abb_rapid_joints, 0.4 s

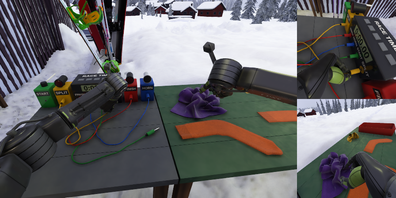R joints 110 54 -99 106 -129 89 -40, 588 -307 939, 63 18 -76, 26 -97 -1, 19, tips 15 23 124, 15 70 125, 7 44 74, -10 40 66, -21 39 60. L joints 82 8 -70 55 36 -90 154, 713 96 825, 66 -29 -69, 2 -92 40, 0, tips 14 -37 125, 17 -51 125, 6 -44 72, -10 -40 64, -21 -39 58. Torso joints 229. Base. Camera 110 -11 1219, 84 -10 -54, -11 -99 0
T_ROB_R: MoveAbsJ [110.1,53.6,-98.6,106.4,-128.7,89.2,-39.8], vmax, fine, tool0;
T_ROB_R: g_MoveTo 18.9;
T_ROB_R: Set_thumb [14.7,23.1,124.0];
T_ROB_R: Set_index [14.7,70.5,124.9];
T_ROB_R: Set_middle [6.6,43.6,74.0];
T_ROB_R: Set_ring [-10.0,40.1,65.9];
T_ROB_R: Set_little [-21.2,39.1,59.7];
T_ROB_L: MoveAbsJ [81.6,7.6,-70.1,55.3,35.9,-90.0,154.1], vmax, fine, tool0;
T_ROB_L: g_MoveTo 0.0;
T_ROB_L: Set_thumb [13.8,-36.5,125.1];
T_ROB_L: Set_index [16.7,-50.9,125.4];
T_ROB_L: Set_middle [5.8,-43.8,72.1];
T_ROB_L: Set_ring [-9.6,-40.1,63.5];
T_ROB_L: Set_little [-20.8,-39.5,57.7];
Set_torso [228.7];
Set_base [0.0,0.0,0.0];

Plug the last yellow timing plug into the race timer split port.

T_ROB_R: MoveAbsJ [109.9,53.4,-98.6,106.1,-128.8,89.0,-39.9], vmax, fine, tool0;
T_ROB_R: Set_thumb [14.8,23.2,124.0];
T_ROB_R: Set_index [14.5,70.0,124.8];
T_ROB_R: Set_middle [6.5,43.8,73.5];
T_ROB_R: Set_ring [-10.0,40.1,65.8];
T_ROB_R: Set_little [-20.9,39.0,59.7];
T_ROB_L: MoveAbsJ [82.4,5.0,-69.9,48.9,35.6,-86.9,151.9], vmax, fine, tool0;
T_ROB_L: Set_thumb [17.4,-62.1,115.1];
T_ROB_L: Set_index [20.9,-27.5,114.5];
T_ROB_L: Set_middle [6.5,-43.9,67.4];
T_ROB_L: Set_ring [-9.5,-40.0,58.9];
T_ROB_L: Set_little [-20.7,-39.3,54.2];
Set_base [0.1,0.1,0.0];
